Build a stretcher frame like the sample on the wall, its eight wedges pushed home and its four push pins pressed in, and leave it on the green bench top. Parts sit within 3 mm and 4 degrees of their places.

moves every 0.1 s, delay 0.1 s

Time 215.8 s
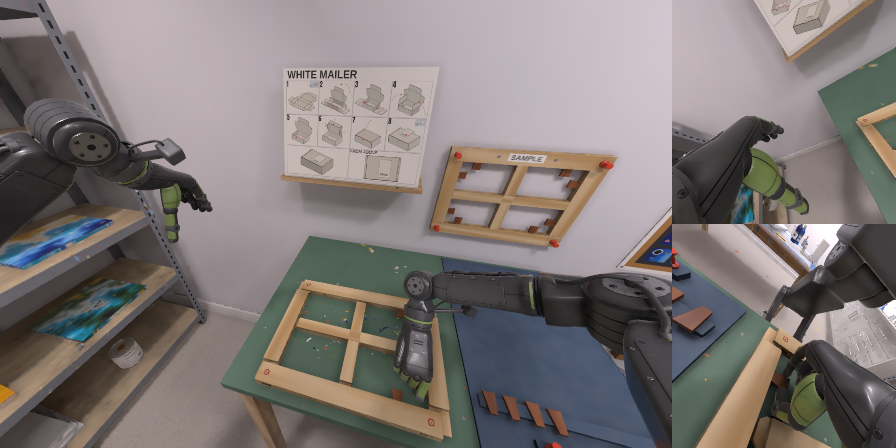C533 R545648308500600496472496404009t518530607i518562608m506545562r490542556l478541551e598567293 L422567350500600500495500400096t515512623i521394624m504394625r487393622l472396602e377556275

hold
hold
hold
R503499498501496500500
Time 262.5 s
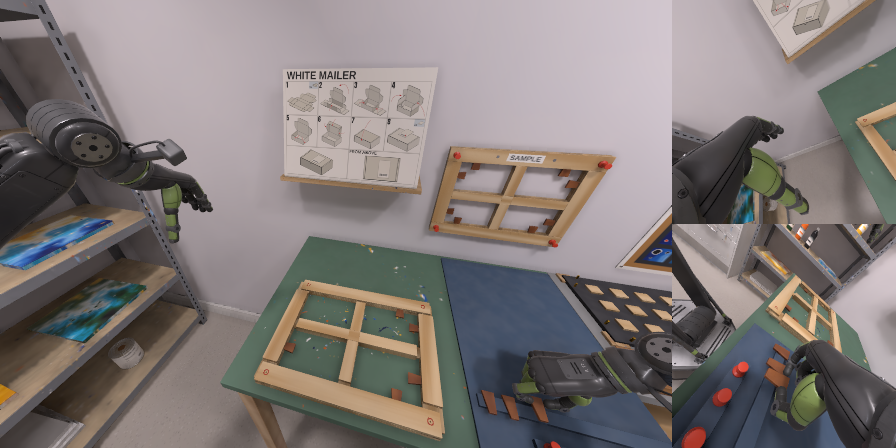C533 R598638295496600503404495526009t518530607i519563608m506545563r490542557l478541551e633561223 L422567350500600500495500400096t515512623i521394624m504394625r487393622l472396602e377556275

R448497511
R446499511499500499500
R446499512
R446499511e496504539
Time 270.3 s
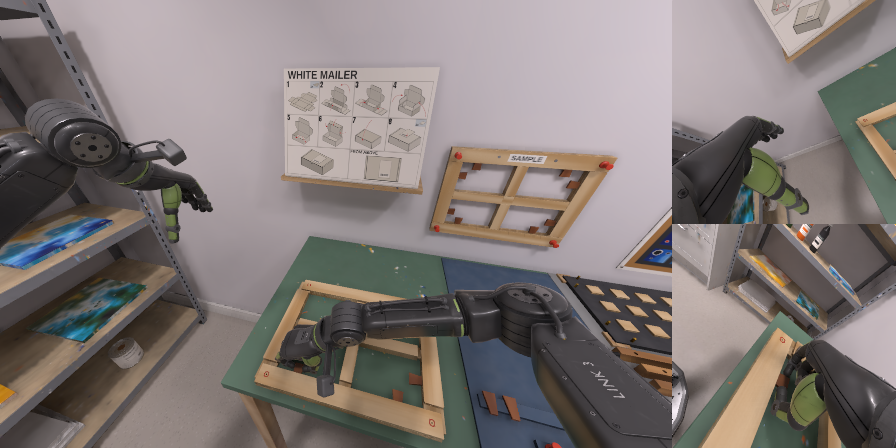C533 R478648316498600502402497522009t518530606i518563608m506545563r490543556l478542550e575581301 L423567350500600500495500400096t515512623i521394624m504394625r487393622l472396602e378556275

Rt500497500i500503500
Rm500500501
Rt500499500m500499505r500500503l500499501
Rm500500506r500499504l500498505
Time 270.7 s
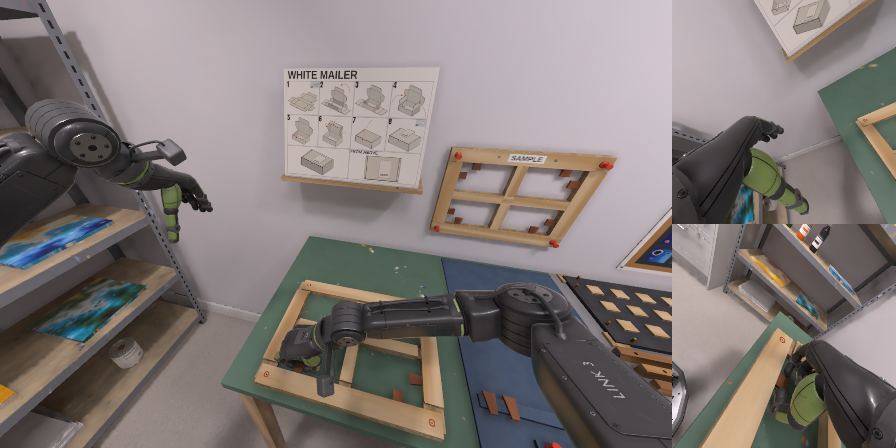C533 R478648316498600502402497522013t518527606i518566608m506545563r490543556l478542550e575581301 L423567350500600500495500400096t515512623i521394624m504394625r487393622l472396602e378556275

Rt499501500i500500499m500500506r500496505l500498504
R501496499m500500506r500498506l501499506
R501490499m500499505r500500504
R501487499r500501503l501500504
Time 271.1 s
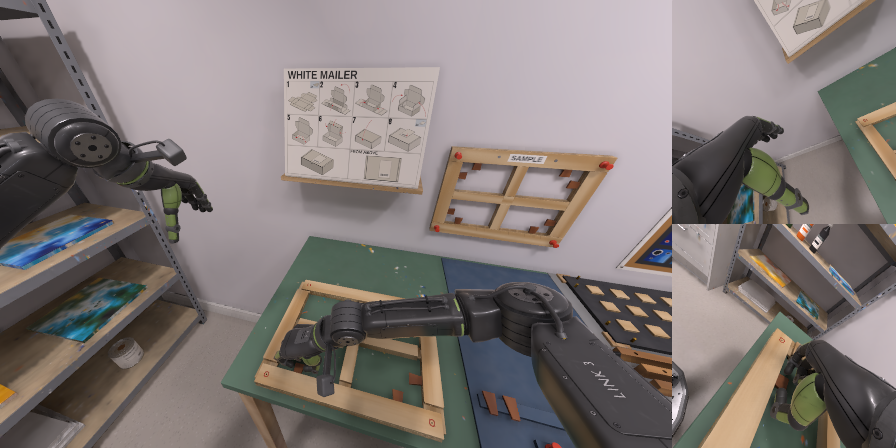C533 R478647316498600502402497522012t517528606i518566608m506544572r490540563l478539556e575581301 L423567350500600500495500400096t515512623i521394624m504394625r487393622l472396602e378556275

R501487499r500500502
R501489499m500500501
Rr500499501
hold
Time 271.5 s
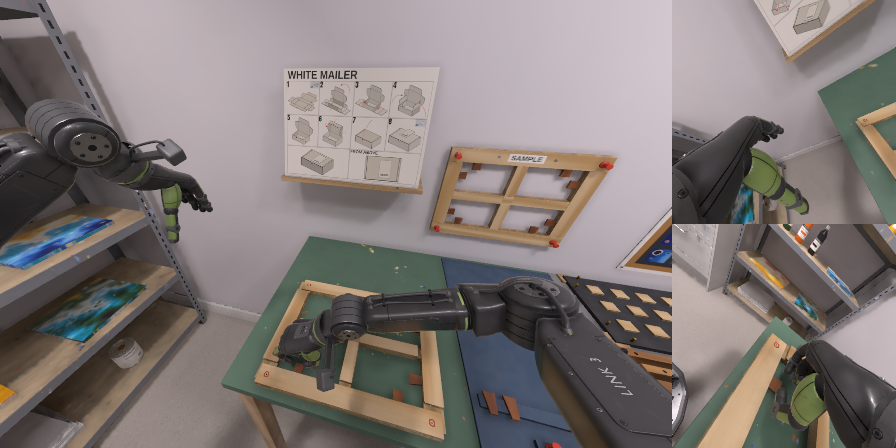C533 R478643316497600502402497522011t517528606i518566608m506543574r490541565l479539559e576578301 L423567350500600500495500400096t515512623i521394624m504394625r487393622l472396602e378556275

hold
R501491499
R501481499e502488502
R501474499e502482503
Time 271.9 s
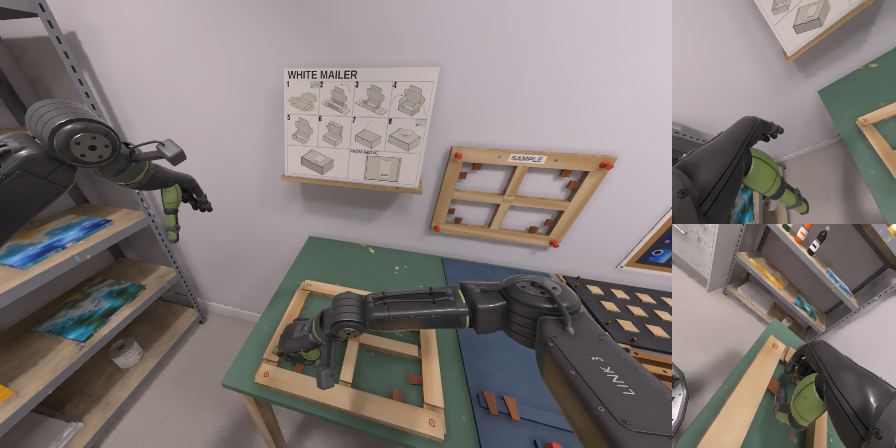C533 R478640315497600502402497522011t517528606i518566608m506543574r490540566l479539559e576578301 L423567350500600500495500400096t515512623i521394624m504394625r487393622l472396602e378556274

R501473499e500482503
R501476499
R501481499
R501489499
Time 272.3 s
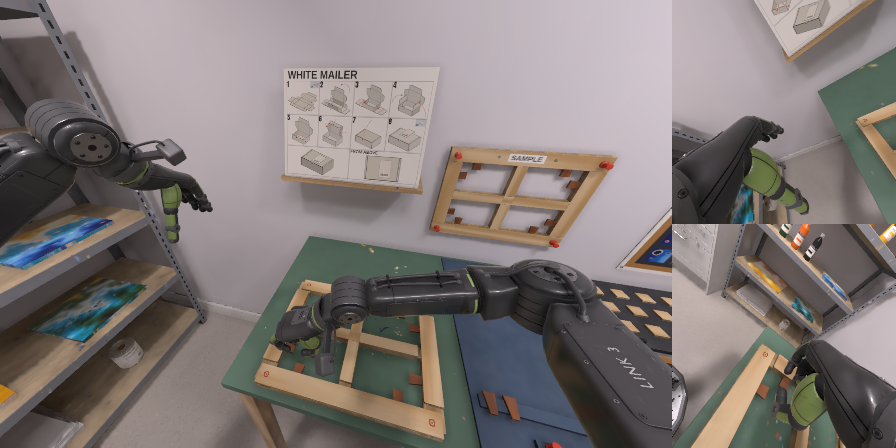C533 R478630315497600502402497522011t517528606i518566608m506543574r490540566l479539559e577570302 L423567349500600500495500400096t515512623i521394624m504394625r487393622l472396602e378556275

hold
R501499499
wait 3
B500502499
B501510495
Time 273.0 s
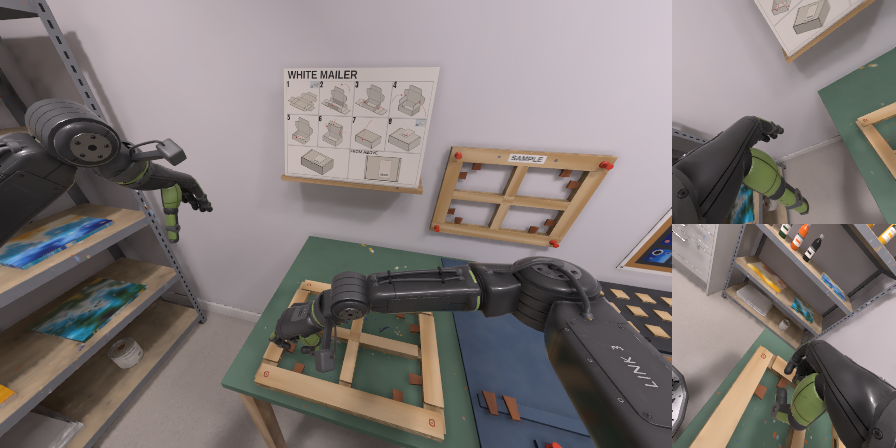C533 R478628315497600502402497522011t517528606i518566608m506543574r490540566l479539559e577569302 L423567350500600500495500400096t515512623i521394624m504394625r487393622l472396602e378556275

B502520490
B504531484
B505540480
B506547477
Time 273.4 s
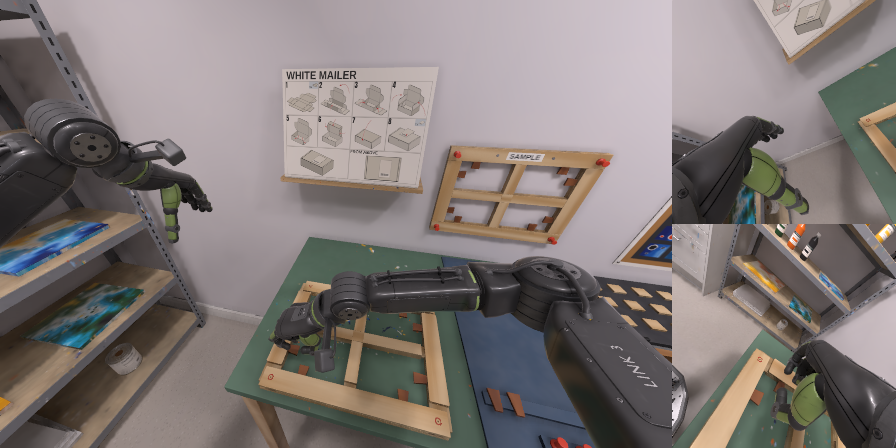C533 R477628316497600502402497522011t517528606i518566608m506543574r490540566l479539559e575569303 L422567350500600500495500400096t515512623i521394624m504394625r487393622l472396602e376556275

B506552474
B507555472
B507555472
B507552474
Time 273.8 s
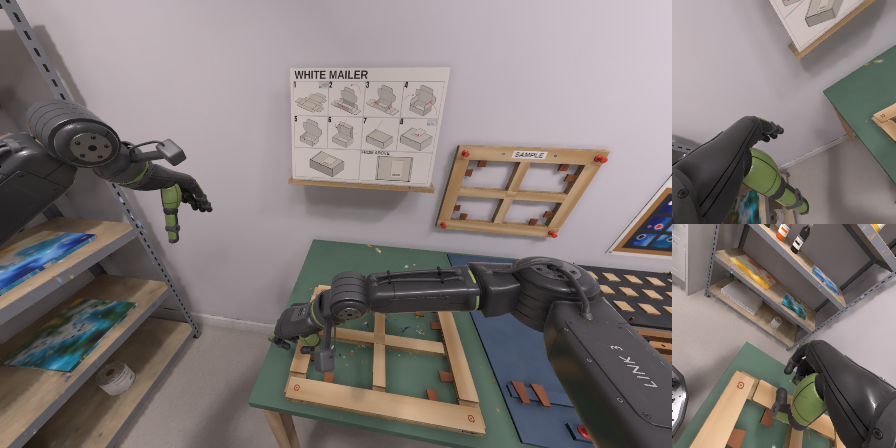C533 R478628316497600502402497522011t517528606i518566608m506543574r490540566l479539559e577569303 L422567350500600500495500400096t515512623i521394624m504394625r487393622l472396602e377556275

B506549475
B506543478
B505536482
B503526487
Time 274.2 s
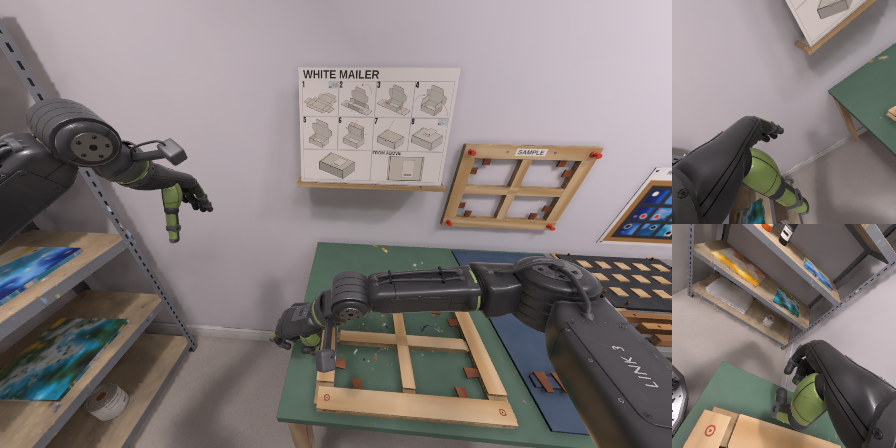C533 R479628315498600502402497522011t517528606i518566608m506543574r490540566l479539559e579569302 L423567350500600500495500400096t515512623i521394624m504394625r487393622l472396602e379556275

B501516492
hold
hold
hold
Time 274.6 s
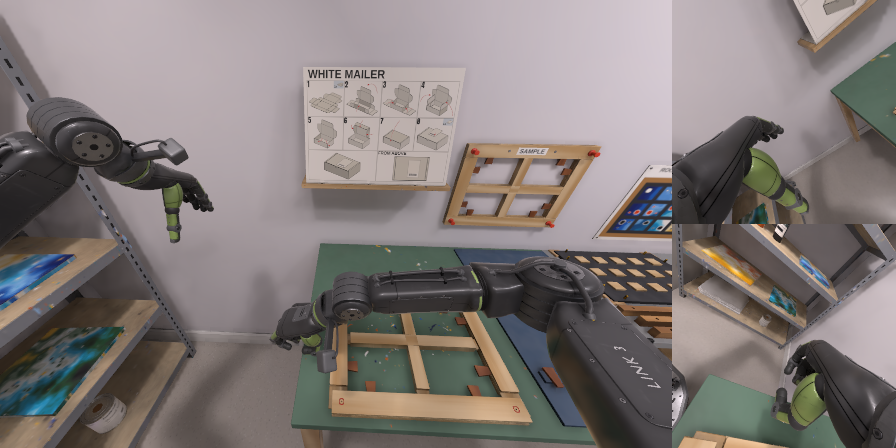C533 R479628315498600502402497522011t517528606i518566608m506543574r490540566l479539559e580569302 L424567349500600500495500400096t515512623i521394624m504394625r487393622l472396602e379556275

hold
hold
hold
hold
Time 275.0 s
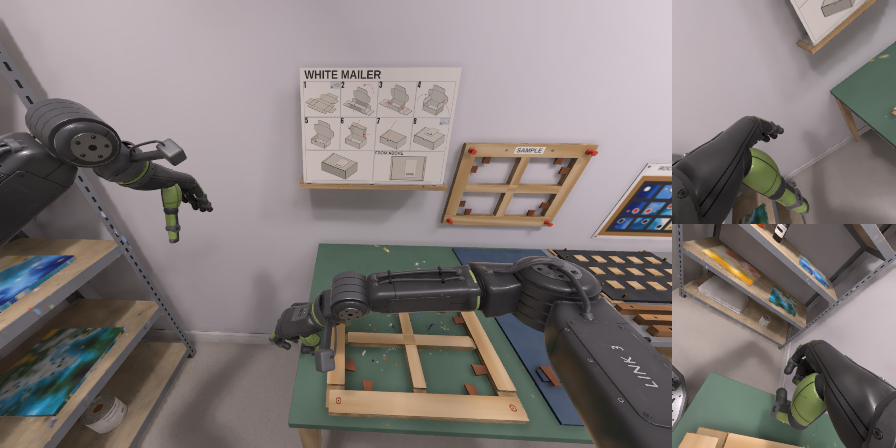C533 R478628316497600502402497522011t517528606i518566608m506543574r490540566l479539559e577569303 L422567350500600500495500400096t515512623i521394624m504394625r487393622l472396602e377556275

hold
hold
hold
R512500499t500498500i500502500
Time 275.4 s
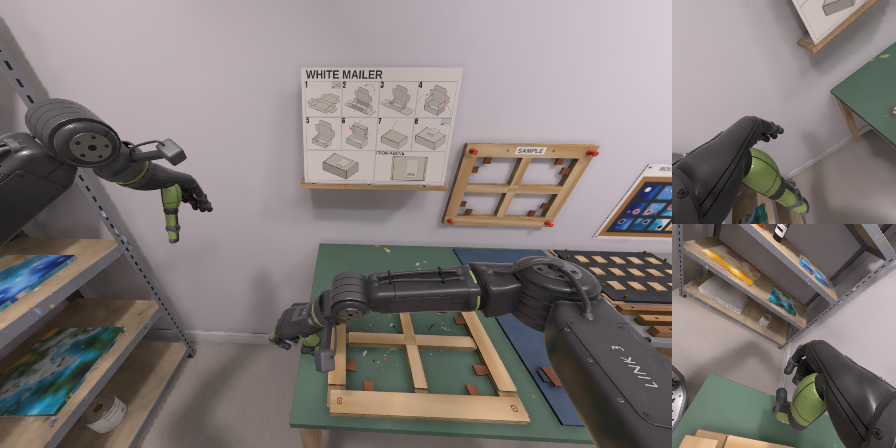C533 R478628315497600502402497522011t517528606i518566608m506543574r490540566l479539559e577569302 L423567349500600500495500400096t515512623i521394624m504394625r487393622l472396602e378556275

R525500499500499500500
R540501498t500498500
R549501498500498500500
R554502498e543494477
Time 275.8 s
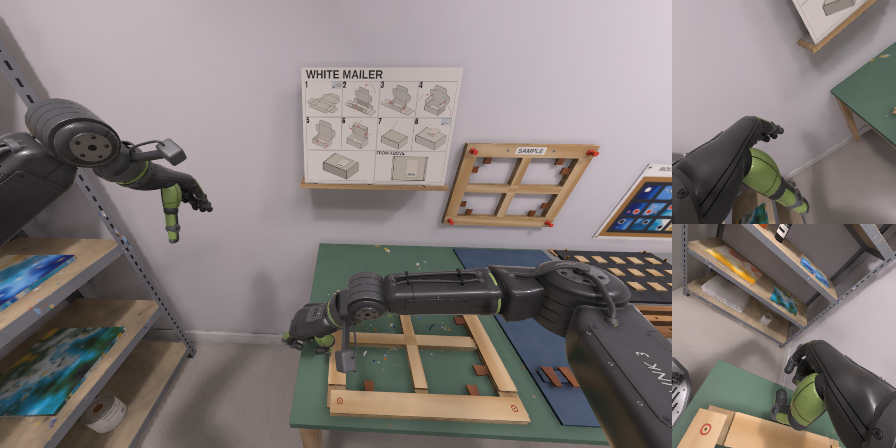C533 R488629315497600502402497521014t517527606i518568608m506543574r490540566l479539559e587569299 L423567349500600500495500400096t515512623i521394624m504394625r487393622l472396602e378556275

R554502498500498499500e542493474
R554501498
R554501498500498499500
R554502498499498500500
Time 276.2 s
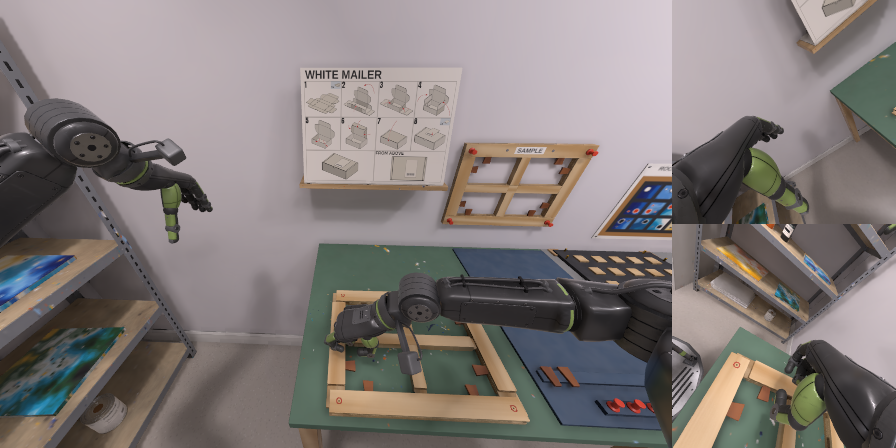C533 R511630315498600502402497518014t517526606i518568608m506543574r490540566l479539559e605567287 L422567350500600500495500400096t515512623i521394624m504394625r487393622l472396602e377556275

R554502498499498500500
R554502499500498499500
R554502499500498499500
R553502499500498499500e520495467
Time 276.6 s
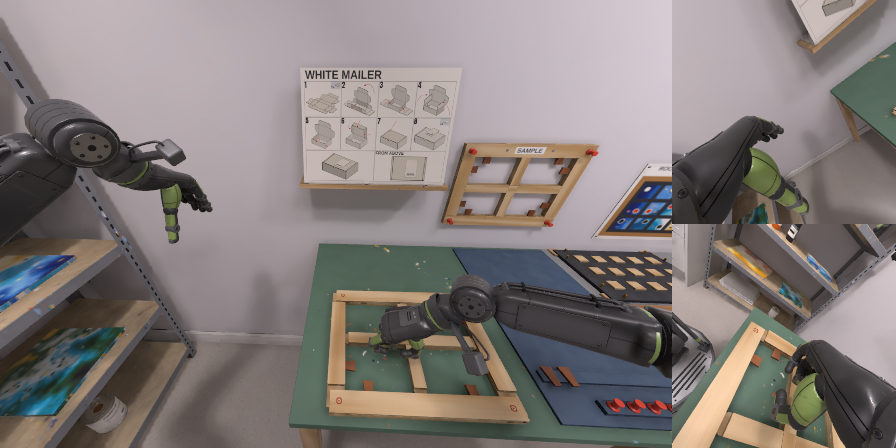C533 R534631314498600502401498516014t517526606i518568608m506543574r490540566l479539559e620568271 L422567350500600500495500400096t515512623i521394624m504394625r487393622l472396602e377556275

R553501499500498500500
R554501499500498500500
R554502498500498499500
R554502499500498499500
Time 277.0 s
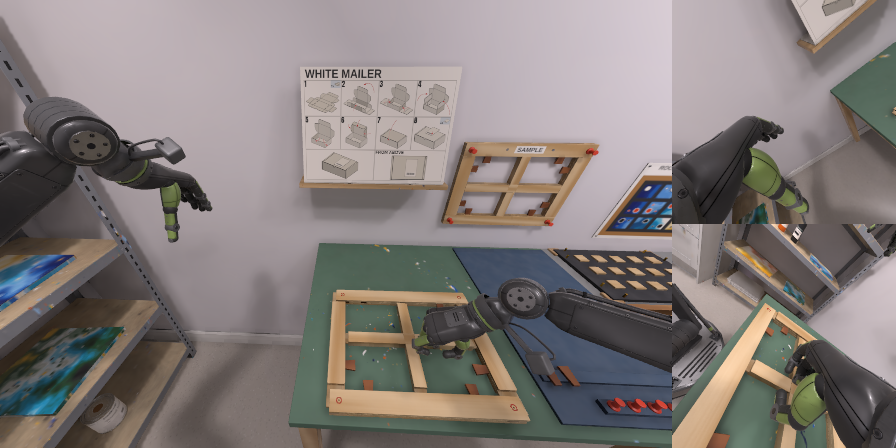C533 R557631314498600502401498513014t517526606i518568608m506543574r490540566l479539559e628566256 L422566350500600500495500400096t515512623i521394624m504394625r487393622l472396602e377556275

R553501499500498499500
R553501499500498499500
R553502499500498499500
R553502499500498499500e502497492
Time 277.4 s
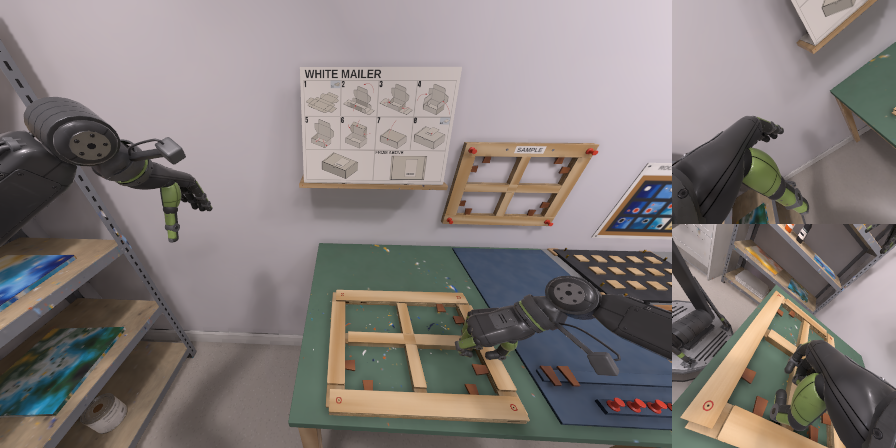C533 R581632313499600502401498511014t517526606i518568608m506543574r490540566l479539559e631566246 L422566350500600500495500400096t515512623i521394624m504394625r487393622l472396602e377556275

R553502499500498499500e501497496
R554501498500498499500e501497499
R553502498
R552501499500498500500
